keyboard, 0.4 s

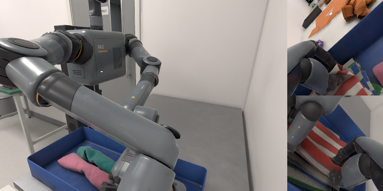R 56 407 266, 10 99 -9, 47 3 88, 0, tips 18 42 122, 25 59 125, 6 59 125, -13 54 121. L -56 404 321, 1 99 -16, 48 14 87, 1, tips 17 -42 122, 25 -60 125, 6 -59 125, -13 -55 121. Base. Camera 1260, 0 32 95, 100 0 0

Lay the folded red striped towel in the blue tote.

R> z5 thumb -3 -29 11 index 1 16 6 middle 0 9 3 ring -1 8 0 L> z5 thumb -3 28 11 index 1 -17 6 middle 0 -10 3 ring -1 -7 1
